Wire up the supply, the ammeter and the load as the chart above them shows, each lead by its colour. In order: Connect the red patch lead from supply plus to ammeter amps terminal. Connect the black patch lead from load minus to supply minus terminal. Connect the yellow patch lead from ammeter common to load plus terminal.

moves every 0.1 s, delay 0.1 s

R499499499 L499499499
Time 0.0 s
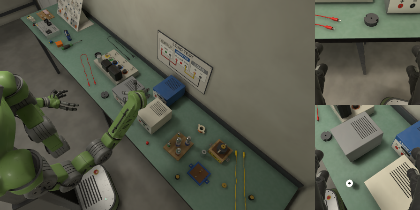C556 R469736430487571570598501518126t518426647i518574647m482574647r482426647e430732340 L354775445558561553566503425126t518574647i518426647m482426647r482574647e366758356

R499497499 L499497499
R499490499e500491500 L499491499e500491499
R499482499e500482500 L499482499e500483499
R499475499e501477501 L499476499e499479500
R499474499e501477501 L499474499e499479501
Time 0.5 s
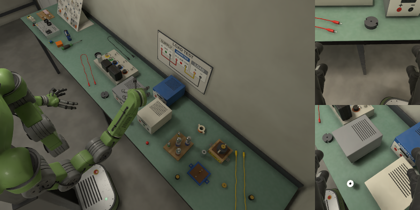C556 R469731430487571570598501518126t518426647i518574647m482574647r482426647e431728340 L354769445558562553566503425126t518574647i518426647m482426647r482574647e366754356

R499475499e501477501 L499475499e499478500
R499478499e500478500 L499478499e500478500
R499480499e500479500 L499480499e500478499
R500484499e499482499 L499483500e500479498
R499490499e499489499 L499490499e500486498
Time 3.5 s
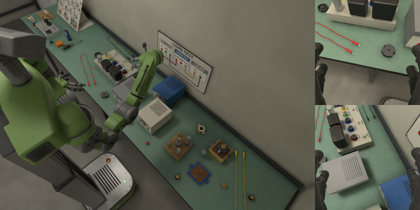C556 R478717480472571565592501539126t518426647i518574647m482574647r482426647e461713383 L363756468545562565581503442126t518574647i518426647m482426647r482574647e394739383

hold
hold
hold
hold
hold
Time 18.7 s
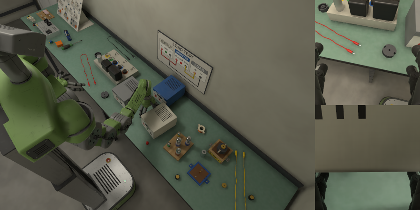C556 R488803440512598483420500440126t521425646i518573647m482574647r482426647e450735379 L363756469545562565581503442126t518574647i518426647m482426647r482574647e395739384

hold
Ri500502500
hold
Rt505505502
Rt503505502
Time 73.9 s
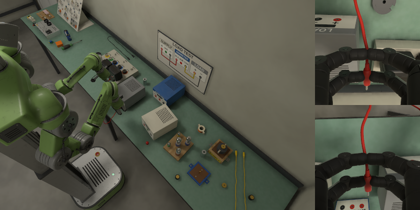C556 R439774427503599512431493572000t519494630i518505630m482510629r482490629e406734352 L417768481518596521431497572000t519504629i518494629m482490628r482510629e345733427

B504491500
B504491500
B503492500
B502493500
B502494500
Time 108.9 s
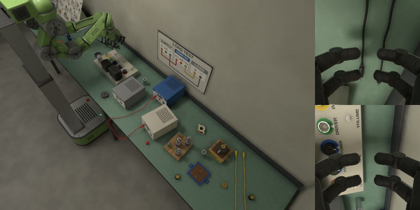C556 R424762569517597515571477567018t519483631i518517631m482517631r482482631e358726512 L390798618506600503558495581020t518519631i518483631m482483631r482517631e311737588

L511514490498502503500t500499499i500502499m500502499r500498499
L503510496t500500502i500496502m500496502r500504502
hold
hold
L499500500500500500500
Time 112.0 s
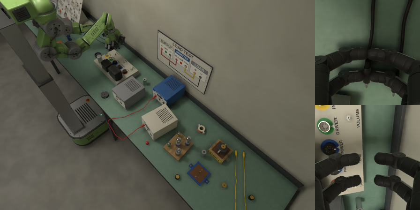C556 R424762569517597515571477567018t519483631i518517631m482517631r482482631e358726512 L396811612500600500562500578000t518506630i518494630m482489629r482510629e323736589

L499493500t500479482i500532469m500533471r500467471
L499486500
L498480499
L499482499
L499491500r500467470
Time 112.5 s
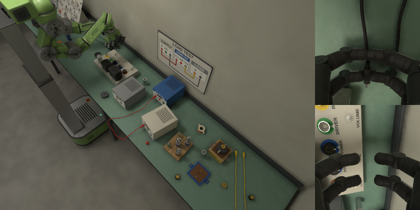C556 R424762569517597515571477567018t519483631i518517631m482517631r482482631e358726511 L396806612500600500562500578000t518504629i518495629m482490629r482510629e322735589

L499497500
hold
hold
hold
hold
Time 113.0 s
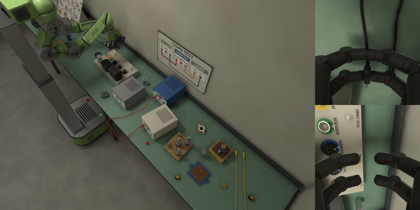C556 R424762569517597515571477567018t519483631i518517631m482517631r482482631e358726511 L396804612500600500562500578000t518504629i518495629m482490629r482510629e322734589

L498499499
hold
hold
hold
hold
hold
hold
hold
hold
hold
L499499500
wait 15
Rt500498500i500502500m500502500r500498499 L498486501
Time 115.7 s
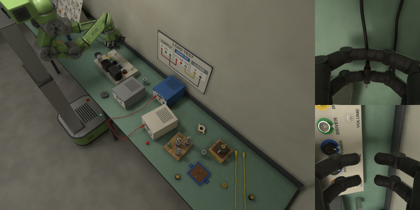C556 R424762569517597515571477567018t519483631i518517631m482517631r482482631e358726511 L396803612500600500562500578000t518504629i518495629m482490629r482510629e322734589

Rt500492500i500508500m500508500r500492499 L496472502
Rt500487501i500513500m500513500r500487500 L494461504
Rt500485505i500517506m500517506r500484506 L492456506
Rt500486510i500518513m500518513r500482513 L490452508
R498501501t500484514i500517514m500517514r500484514 L489451508500500500500
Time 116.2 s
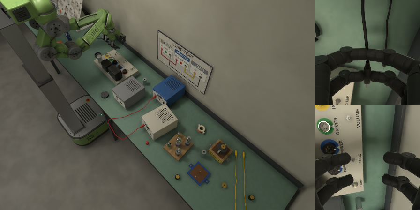C556 R424762569517597515571477567049t519468634i518532635m482532635r482468635e358726511 L393786614501600500562500578000t518504629i518495629m482490629r482510629e320731589

R495509508501499499500r500490509 L489452509502498496500
R491518517502498498500r500496504 L489457509504497492500
R487525525504497496500 L488465508505496489500
R483527530507496495500 L487471508506496486500
R480523536510496494500 L486474509506496485500
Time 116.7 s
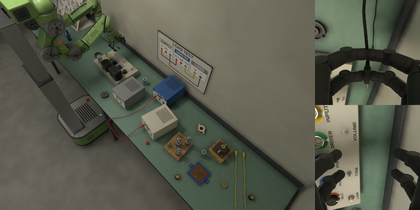C556 R420771578520596520567472568076t519454647i518546646m482546646r482454647e357730511 L388763619515599507557486581000t518504629i518495629m482490629r482510629e312726588

R478517540511496495500 L483474513506495486500
R478513543506495499500 L476475520505494491500
R479513545499495504500e505500511 L470478527504493497500e487501502
R482520543489496510500e523491547 L467487531501493503500
R485529540481496514500e530485564 L467495533499493505500
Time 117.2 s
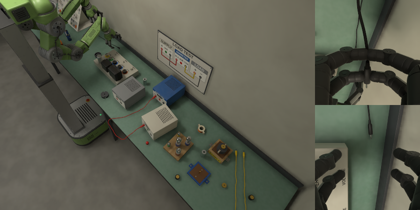C556 R408780600519594528562467571076t519454647i518546646m482546646r482454647e356734515 L376750630530594519545469584000t518504629i518495629m482490629r482510629e299730585

R488532534480496513500e528482563 L470500530499494504500
R489533525483496510500e521484553 L475501524499495502500
R492528514491497506500 L484499512
R496522504498499502500 L493498502
R498513498
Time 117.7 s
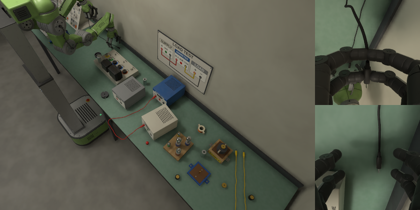C556 R403798614500600499560501580076t519454647i518546646m482546646r482454647e369727544 L363750643524595518539473588000t518504629i518495629m482490629r482510629e296728588

hold
hold
R501500500500500500500
hold
hold
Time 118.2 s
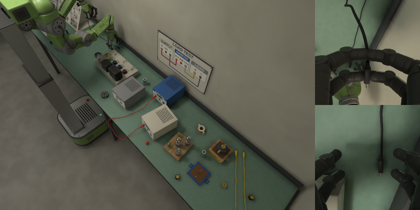C556 R402800614500600500560500580076t519454647i518546646m482546646r482454647e369728544 L363750642524595519539473588000t518504629i518495629m482490629r482510629e296728588

hold
hold
hold
R499499499
hold
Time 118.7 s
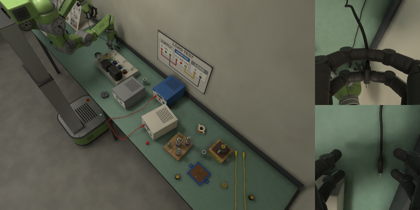C556 R402800614500600500560500580076t519454647i518546646m482546646r482454647e369728544 L363750642524595519539473588000t518504629i518495629m482490629r482510629e296728588

hold
hold
hold
hold
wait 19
R499505498
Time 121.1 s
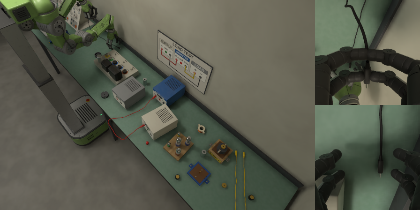C556 R402800614500600500560500580076t519454647i518546646m482546646r482454647e369728544 L363750642524595519539473588000t518504629i518495629m482490629r482510629e296728588

R498511498500499500500
R498514499
R498512499
R499509499
R499505498
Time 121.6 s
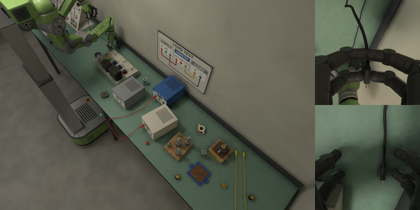C556 R402805613500600500560500580076t519454647i518546646m482546646r482454647e369729545 L363750642524595519539473588000t518504629i518495629m482490629r482510629e296728588

R496502494
R491501488
R489501485
R490501486r500497500
R494500490
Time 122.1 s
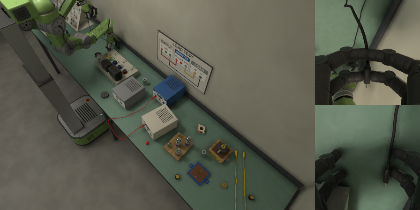C556 R399807610500600500560500580076t519454647i518546646m482546646r482456646e367731541 L363750642524595519539473588000t518504629i518495629m482490629r482510629e296728588

R498497496r500496500
R501490502r500496500
R503485505r500499500
R503489503r500501500
R501495500
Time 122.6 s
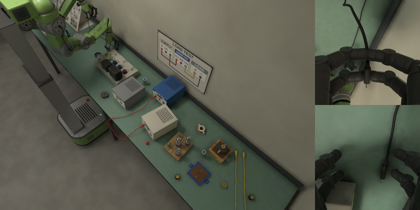C556 R398803609500600500560500580077t519454647i518546646m482546646r482453646e366730540 L363750642524595519539473588000t518504629i518495629m482490629r482510629e296728588

hold
hold
hold
hold
hold
R501500500t500503498i500496498m500496498r500504498
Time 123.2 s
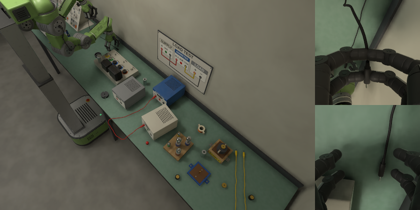C556 R399802609500600500560500580076t519454647i518546646m482546646r482454646e366730540 L363750642524595519539473588000t518504629i518495629m482490629r482510629e296728588

R502500502500501500500t500508492i500491491m500491491r500509491
R504500505500504500500t500511488i500487485m500487485r500513485
R506501507500505500500t500512487i500488487m500489487r500511487
R507501508500505500500t500509492i500489493m500490493r500510493
R507501509500506499500i500490498m500490498r500510498
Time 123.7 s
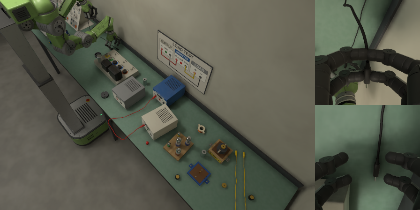C556 R401803612500600500564501577046t519469633i518531632m482531632r482469632e368729543 L363750642524595519539473588000t518504629i518495629m482490629r482510629e296728588

R506501507500505499500t500503498i500489499m500489499r500511499
R504501504501503500500t500504500i500494500m500495500r500505500
Rt500505500i500495500m500495500r500505500
R500499499t500505500i500497500m500496500r500504500 L499499498
Rt500506500i500497500
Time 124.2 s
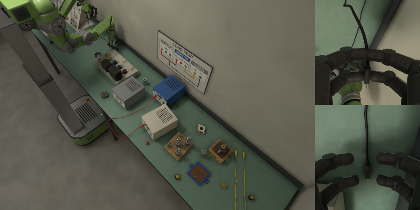C556 R403803615500600500569500573028t519476631i518519631m482520631r482480631e370727547 L363750642524595519539473588000t518504629i518495629m482490629r482510629e296728588

hold
Rt500504500
Rt500502498i500494497m500494497r500506497
Rt500500499i500500499m500499500r500501500
Rt500502499i500496499m500496499r500504499
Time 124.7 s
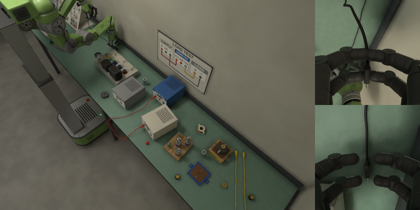C556 R403803615500600500568500573017t519482630i518514629m482515629r482485629e370727546 L363750642524595519539473588000t518504629i518495629m482490629r482510629e296728588

Rt500501501i500503501m500503501r500497501
hold
Ri500503501m500503501r500497501
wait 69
R500500499
R500505499
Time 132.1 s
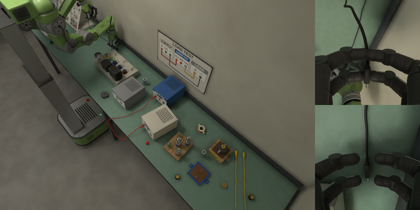C556 R403803615500600500568500573018t519483631i518517630m482517630r482483630e370727546 L363750642524595519539473588000t518504629i518495629m482490629r482510629e296728588

R500511499500501500500
R500512500
R500511499
R500510499
R499510498
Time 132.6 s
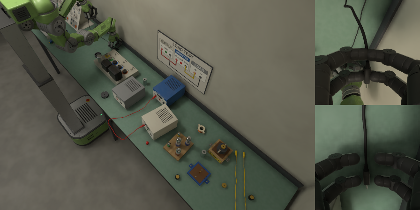C556 R404808615500600500569500572018t519483631i518517630m482517630r482483630e371728548 L363750642524595519539473588000t518504629i518495629m482490629r482510629e296728588

R499505499
hold
hold
hold
hold
Rt500505500i500497500m500496500r500504500
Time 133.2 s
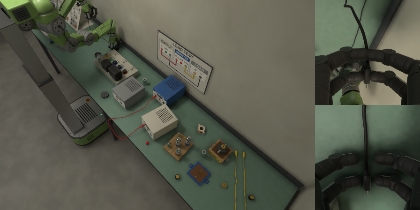C556 R404811615500600500569500572018t519483630i518517630m482517630r482483630e371729548 L363750642524595519539473588000t518504629i518495629m482490629r482510629e296728588

Rt500506500i500495500m500495500r500505500
hold
Rt500503500i500495500m500495500r500505500
Rt500502500i500496500m500495500r500505500
Rt500503500i500495500m500500501r500499500
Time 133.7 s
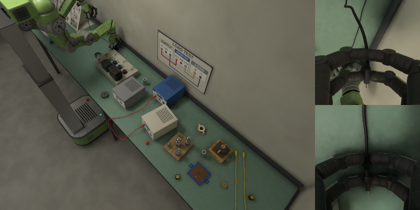C556 R404811615500600500569500572006t519489630i518511630m482512631r482488631e371729548 L363750642524595519539473588000t518504629i518495629m482490629r482510629e296728588

Rt500503500i500495500m500501500r500499500
Rt500504501i500495501
Rt500504500i500495500
Rt500504500i500495500
Rt500502498i500496498m500497499r500503499
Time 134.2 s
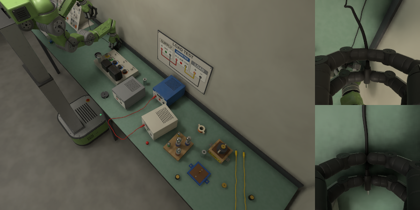C556 R404811615500600500569500572000t519492632i518508632m482513631r482487631e371729548 L363750642524595519539473588000t518504629i518495629m482490629r482510629e296728588

Rt500512491i500481486m500482489r500518489
Rt500520482i500470472m500471476r500530476
Rt500524478i500466465m500467469r500533469
R499499499t500523480i500467467m500468471r500533471
R499494498i500467468
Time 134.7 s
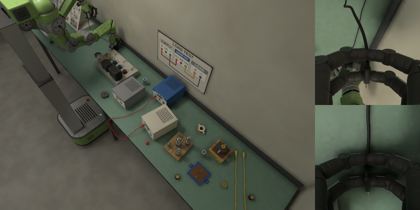C556 R404811615500600500569500572000t519494629i518505629m482509629r482489629e371729548 L363750642524595519539473588000t518504629i518495629m482490629r482510629e296728588

R500488499i500467469r500532472
R500482499
R499480499
R500487499t499522481
hold
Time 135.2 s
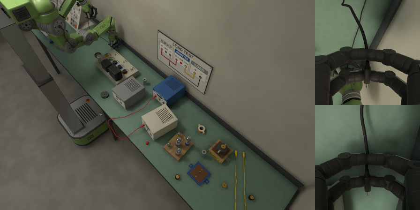C556 R404804615500600500569500572000t519495629i518505629m482509629r482490629e370727547 L363750642524595519539473588000t518504629i518495629m482490629r482510629e296728588

hold
hold
Rt501521482
hold
hold
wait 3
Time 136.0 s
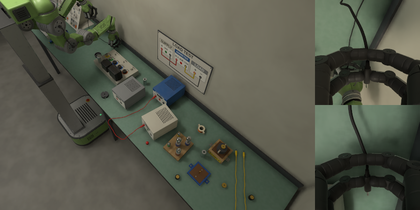C556 R404804615500600500569500572000t519495629i518504629m482510629r482490629e370727547 L363750642524595519539473588000t518504629i518495629m482490629r482510629e296728588

hold
R499499499
hold
hold
hold
hold
hold
hold
hold
hold
hold
hold
hold
hold
hold
hold
hold
Lm500533470
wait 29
R500487498500498500500 L499496501499496500500
R501475497501495499500 L497493502498491500500i500533468
R502470494505491497500 L496490503497488498500
R502471492508489495500e491508477 L495489503497486497500
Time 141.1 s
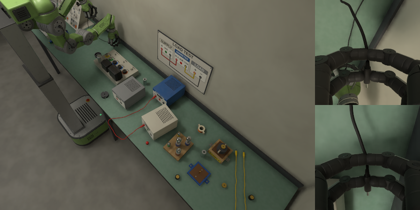C556 R404798615501600501566499575000t519495629i518504629m482510629r482490629e370726545 L363749643523596519533474591000t518504629i518495629m482490629r482510629e297727588

R502473491510488493500e489511474 L495487503497484497500
R502475492511489492500e488511473 L495487503497483497500
R503476492511489492500 L494488505497483497500
R503476492511489491500 L494489506497484497500e501495504
R503476492510489490500 L493490506497484498500e502498505
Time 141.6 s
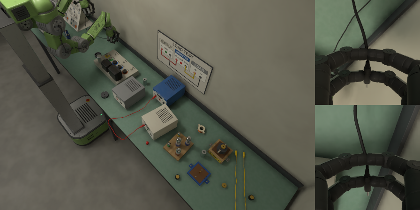C556 R406784612511597521548477585000t519495629i518504629m482510629r482490629e363731531 L360743645523595520504479598000t518504629i518495629m482490629r482510629e296722589

R503474492509489490500 L491491507497483498500e501497504
R504469491506488490500 L490493508497483498500e500496504
R504465489502486490500 L490495508497484498500e502498505
R505462488498484491500 L490497508497484499500e502500507
R507462487495484492500e502495501 L489497508496483500500t500478480i500533467e502498506
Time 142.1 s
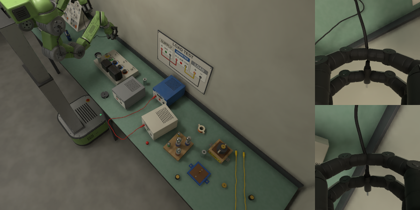C556 R408768608522590538521458588000t519495629i518504629m482510629r482490629e358733520 L356739650520596520473486595000t518505629i518495630m482490629r482510629e297720591

R509463486494485492500 L489498508496483500500
R510464484494485493500 L490499509496484500500
R511466480494484493500 L490499508496484499500e501497506
R512469476493484492500e504486498 L489499507497484499500e501502504
R514473473492485492500 L490499506498486498500
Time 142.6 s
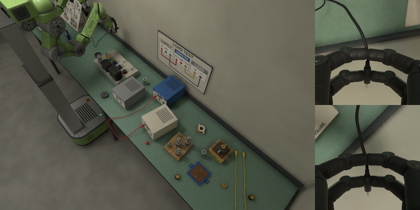C556 R413748599524590536488466593000t519495629i518504629m482510629r482490629e361729520 L350738655515597518444493583000t518505629i518495630m482490629r482510629e297718594

R516478471492485492500 L492499505499489498500
R517486470491485495500 L495500502499494499500
R518491470489486498500 L498499500
R519495469488486500500
R519498469489486501500 L500499499501500500500
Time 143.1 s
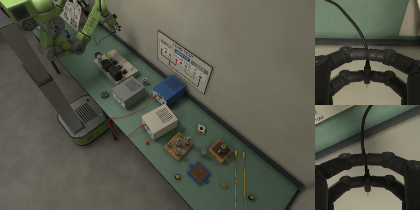C556 R422738584525593529458483589000t519495629i518504629m482510629r482490629e363723519 L347738657514597518431497573000t518505629i518495630m482490629r482510629e297718595

R518499469491486502500
R517499470492485502500 L499499499
R516499472494486501500
R513500476496489500500
R507500485498494500500
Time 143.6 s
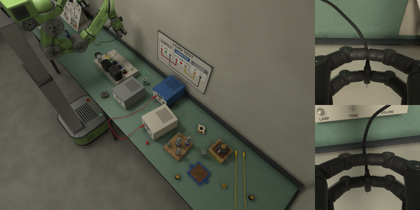C556 R432738568515597519435495576000t519495629i518504629m482510629r482490629e369717518 L347738657514597519431496573000t518505629i518495630m482490629r482510629e297718595

hold
hold
hold
hold
hold
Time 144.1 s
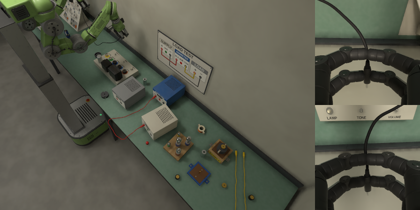C556 R434738564514597518431496573000t519495629i518504629m482510629r482490629e370717517 L347738657514597519431496573000t518505629i518495630m482490629r482510629e297718595

B499500500
B493500500
B483499500
B471498500
B460497499
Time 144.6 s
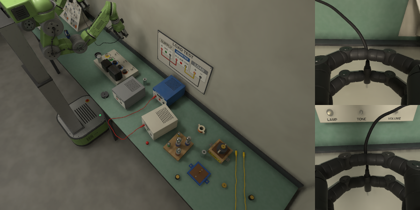C556 R433739563514597518431497573000t519495629i518504629m482510629r482490629e367717514 L346739656514597519431496573000t518505629i518495630m482490629r482510629e294718592

B450497499
B443496499
B438496500
B436496499
B435496499
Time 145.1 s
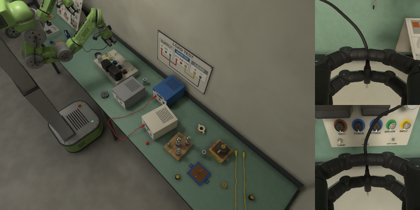C556 R413738541515597518432497573000t519495629i518504629m482510629r482490629e348717494 L326738634515597519431496573000t518505629i518495630m482490629r482510629e276718572

B436496499
B440496500
B446497499
B453497499
B461498500
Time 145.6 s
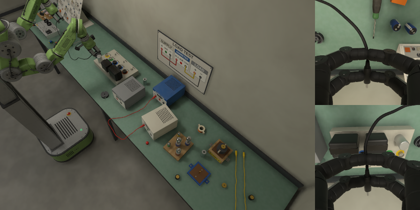C556 R390738516515597518432497573000t519495629i518504629m482510629r482490629e326717470 L303738610515597519432496573000t518505629i518495630m482490629r482510629e253718548

B472498500
L502502502499500500500 B483499500
L503502503
B500496500
B501491500
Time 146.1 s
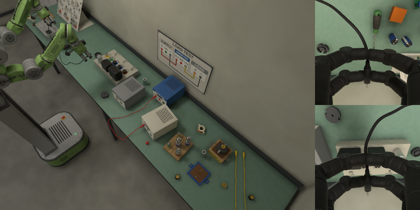C556 R380738506515597519432496573000t519495629i518504629m482510629r482490629e316717460 L294738599515597519432497573000t518505629i518495630m482490629r482510629e244718538

B499485500
B498480500
B497475500
B497470500
B497465500
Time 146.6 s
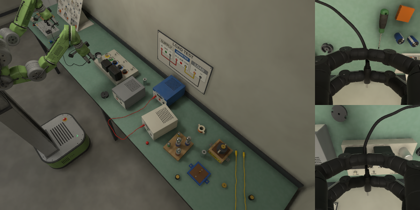C556 R387738501515597518432497573000t519495629i518504629m482510629r482490629e322717453 L300738594515597518432497573000t518505629i518495630m482490629r482510629e249718531

B497460500
B497456500
B496452499
B496448499
B496445500
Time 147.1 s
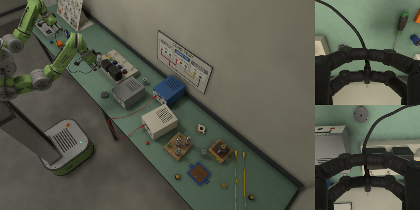C556 R401738483515597518432497573000t519495629i518504629m482510629r482490629e336717436 L314738577515597518432497573000t518505629i518495630m482490629r482510629e264718514

B495442500
B495440500
B495437500
B495435500
B495434500
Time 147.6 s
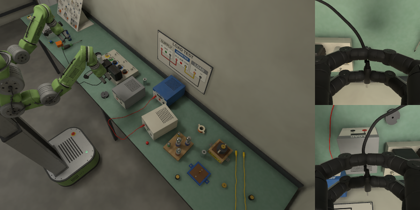C556 R420738457515597518432497573000t519495629i518504629m482510629r482490629e356717410 L334738551515597518432497573000t518505629i518495630m482490629r482510629e283718489

B495434500
B495433500
B495433500
B495433500
B495435500
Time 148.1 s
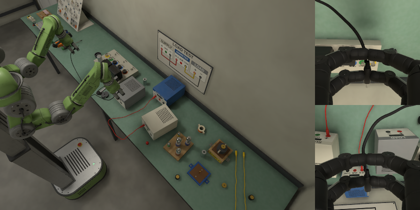C556 R444738429515597518432497573000t519495629i518504629m482510629r482490629e379717382 L357738522515597518432497573000t518505629i518495630m482490629r482510629e306718460

B495436500
B495438500
B495440500
B495444499
B496446499
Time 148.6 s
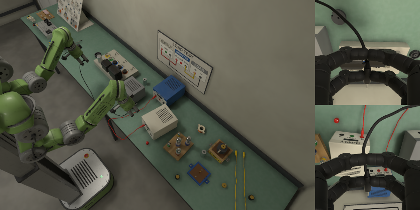C556 R465738401514597518432496573000t519495629i518504629m482510629r482490629e400717355 L379738495515597518432496573000t518505629i518495630m482490629r482510629e328718433

B496450500
B496454500
B496458500
B497462500
B498467500
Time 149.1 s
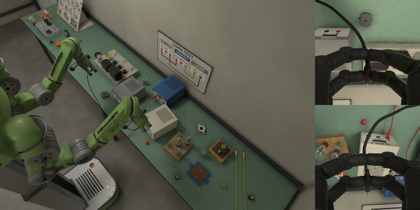C556 R482738380514597518432496573000t519495629i518504629m482510629r482490629e416717333 L395738474515597518432496573000t518505629i518495630m482490629r482510629e344718412

B498472500
B498477500
B499482500
B499488500
B500494500
